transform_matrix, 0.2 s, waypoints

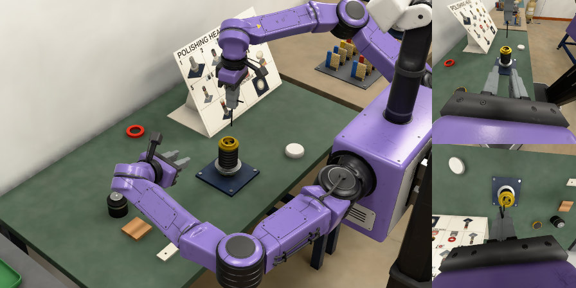R 488 60 264, 0 0 -100, -23 97 0, 3. L 471 303 228, 11 -92 -38, -99 -5 -15, 25. Base. Camera -301 1155 1215, 47 -61 -63, -79 -62 1
right matrix: -0.973 -0.230 0.001 0.488 -0.230 0.973 0.000 0.060 -0.001 -0.001 -1.000 0.264; gripper: 0.003
left matrix: -0.120 -0.987 0.110 0.471 -0.392 -0.054 -0.918 0.303 0.912 -0.153 -0.380 0.228; gripper: 0.025
base: 0.000 0.000 0.000

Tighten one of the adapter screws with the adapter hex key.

right matrix: -0.971 -0.241 0.005 0.487 -0.241 0.971 -0.004 0.059 -0.004 -0.005 -1.000 0.255; gripper: 0.000
left matrix: -0.121 -0.986 0.115 0.471 -0.396 -0.059 -0.916 0.302 0.910 -0.156 -0.384 0.229
